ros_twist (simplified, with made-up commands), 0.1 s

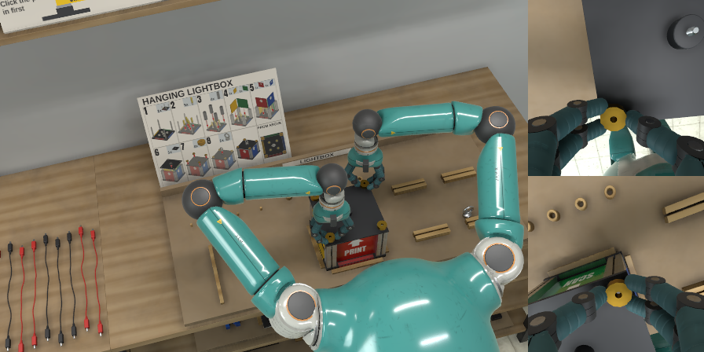R 469 -54 162, 1 -1 -100, -29 -96 1, 15, tips 0 -16 145, 12 16 146, -12 16 146. L 327 80 162, 1 0 -100, -16 -99 0, 15, tips 0 17 145, 12 -16 146, -12 -16 146. Base. Camera -558 350 1549, 63 -8 -77, -22 -97 -8

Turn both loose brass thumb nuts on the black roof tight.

right_twist: {linear: {x: 0.004, y: -0.002, z: -0.003}, angular: {x: 0.00, y: 0.00, z: -2.18}}
right_gripper: {position: 0.001}
right_thumb: {thumb_x: 0.000, thumb_y: 0.000, thumb_z: 0.000}
right_index: {index_x: 0.000, index_y: 0.010, index_z: 0.001}
right_middle: {middle_x: 0.000, middle_y: 0.000, middle_z: 0.000}
left_twist: {linear: {x: 0.000, y: -0.001, z: 0.003}, angular: {x: 0.01, y: 0.00, z: -2.17}}
left_gripper: {position: 0.000}
left_thumb: {thumb_x: 0.000, thumb_y: 0.000, thumb_z: 0.000}
left_index: {index_x: 0.000, index_y: 0.000, index_z: 0.000}
left_middle: {middle_x: 0.000, middle_y: 0.000, middle_z: 0.000}
cmd_vel: {linear: {x: 0.000, y: 0.000}, angular: {z: 0.00}}
